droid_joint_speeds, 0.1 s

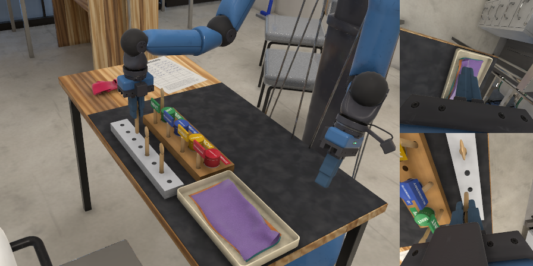R joints -4 27 75 0 -101 -83, 594 -177 124, 0 0 -100, 100 -4 0, 11. L joints 33 -7 127 10 -98 -112, 412 384 188, 40 6 -91, 90 12 41, 0. Torso joints 687. Base. Camera 1084 809 790, -50 -67 -56, -82 57 6

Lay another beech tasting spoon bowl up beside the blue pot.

[0.02, -0.29, 0.52, 0.00, -0.23, -0.02, 0.91, 0.00, 0.00, 0.00, 0.00, 0.00, 0.00, 1.00, 0.000, 0.000, 0.000, 0.00]
